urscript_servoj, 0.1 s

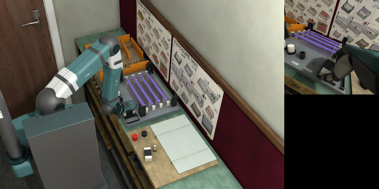R joints 66 66 126 -62 31, 275 -404 878, 40 -13 -91, -1 -99 14, 42, tips 15 8 124, 15 86 125, 7 45 63. Torso joints 811. Base. Camera -956 58 2225, 67 -30 -68, -40 -91 0
servoj([1.1493, 1.1461, 2.1955, -1.0770, 0.5395])
rq_move(144)
set_thumb([0.015, 0.008, 0.124])
set_index([0.015, 0.086, 0.125])
set_middle([0.007, 0.045, 0.063])
set_torso([0.811])
set_base([0.000, 0.000, 0.0000])

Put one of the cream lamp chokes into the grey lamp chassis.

servoj([1.1496, 1.1365, 2.1915, -1.0386, 0.5403])
rq_move(184)
set_thumb([0.017, 0.028, 0.122])
set_index([0.016, 0.066, 0.123])
